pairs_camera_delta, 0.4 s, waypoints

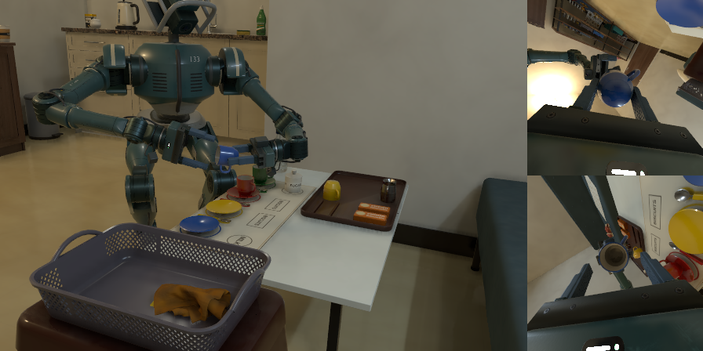R -162 -66 1275, 95 30 6, -28 80 53, 86. L -98 -57 1286, -96 12 -23, 26 49 -83, 57. Base. Camera 543, 4 -95 -31

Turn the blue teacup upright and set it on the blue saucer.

R: position x=+37 y=+4 z=+7 rotation rx=+0.0 ry=-0.5 rz=-0.2 | L: position x=+0 y=+0 z=+0 grip=-8 | base forward=+0 left=+0 turn_left=+0.0
